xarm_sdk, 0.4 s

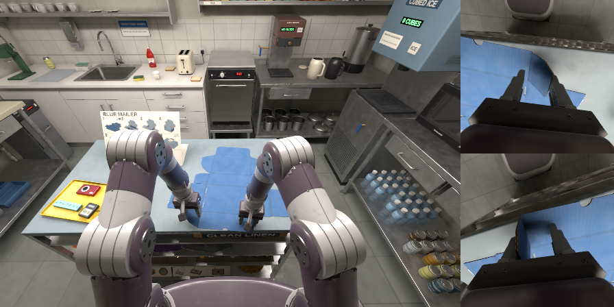R 393 -75 895, 1 8 -100, 10 99 8, 50. L 414 160 932, 0 -8 -100, 8 99 -8, 50. Base. Head 0 43. Camera 25 1 1648, 73 0 -69, 0 -100 0
right.set_servo_cartesian([393.5, -75.0, 894.9, 175.5, 0.1, 174.3])
right.set_gripper_position(454)
left.set_servo_cartesian([413.8, 160.5, 932.2, -175.2, 0.6, 175.2])
left.set_gripper_position(450)
base.move(0.0, 0.0, 0.0)
head.move(0.0, 43.4)

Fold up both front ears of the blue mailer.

right.set_servo_cartesian([394.2, -72.6, 895.0, 175.0, 0.1, 174.3])
right.set_gripper_position(453)
left.set_servo_cartesian([410.3, 120.4, 948.3, -170.1, 0.2, 175.3])
left.set_gripper_position(449)
